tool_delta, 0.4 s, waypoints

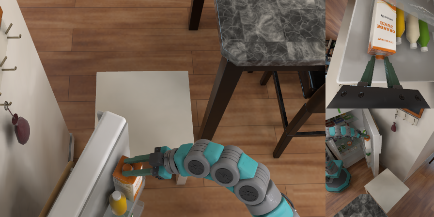R -43 1092 363, -82 57 7, -8 0 -100, 26. Camera 2118, 5 89 45, 100 -5 0

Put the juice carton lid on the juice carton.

R501501500529501520474
